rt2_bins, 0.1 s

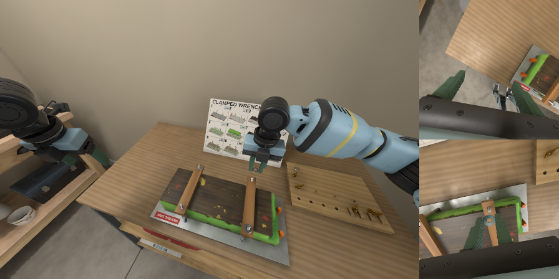R 459 -158 198, -1 0 -100, -27 -96 0, 23. L 426 359 269, 21 1 -98, 1 -100 -1, 90. Base. Head 0 40. Camera 154 0 581, 77 0 -64, 0 -100 0

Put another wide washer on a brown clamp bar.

0 128 128 122 128 128 128 255 128 128 128 128 128 128 45 128 128 128 128 128
